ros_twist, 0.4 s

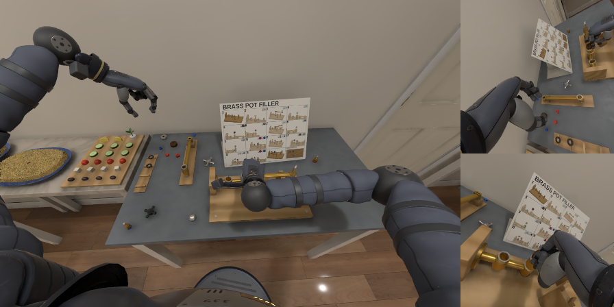R 476 10 114, 33 9 -94, 94 -1 33, 0, tips 21 44 80, 19 41 122, 6 44 75, -10 40 66, -22 39 60. L 537 379 323, 0 0 -100, -71 71 0, 39, tips 15 -19 124, 24 -74 125, 6 -74 125, -10 -40 66, -21 -39 60. Base. Camera 126 12 609, 67 11 -73, 16 -99 0

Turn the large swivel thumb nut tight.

right_twist: {linear: {x: 0.067, y: -0.003, z: -0.001}, angular: {x: 0.00, y: 0.00, z: 0.00}}
right_gripper: {position: 0.000}
right_thumb: {thumb_x: 0.000, thumb_y: 0.000, thumb_z: 0.000}
right_index: {index_x: -0.002, index_y: 0.002, index_z: 0.000}
right_middle: {middle_x: 0.000, middle_y: 0.000, middle_z: 0.000}
right_ring: {ring_x: 0.000, ring_y: 0.000, ring_z: 0.000}
right_little: {little_x: 0.000, little_y: 0.000, little_z: 0.000}
left_twist: {linear: {x: 0.000, y: 0.000, z: 0.000}, angular: {x: 0.00, y: 0.00, z: 0.00}}
left_gripper: {position: 0.040}
left_thumb: {thumb_x: 0.000, thumb_y: 0.000, thumb_z: 0.000}
left_index: {index_x: 0.000, index_y: 0.000, index_z: 0.000}
left_middle: {middle_x: 0.000, middle_y: 0.000, middle_z: 0.000}
left_ring: {ring_x: 0.000, ring_y: 0.000, ring_z: 0.000}
left_little: {little_x: 0.000, little_y: 0.000, little_z: 0.000}
cmd_vel: {linear: {x: 0.000, y: 0.000}, angular: {z: 0.000}}
